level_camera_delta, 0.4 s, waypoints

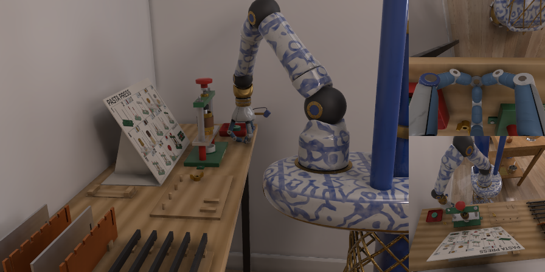R 131 474 1477, 0 100 1, -66 1 -75, 18, tips 0 -18 133, 15 9 132, -13 8 133. Base. Camera 1273, -1 29 96, 100 5 0

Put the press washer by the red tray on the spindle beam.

R500502500499501500485t500503499i496498498m505497498 B500500500
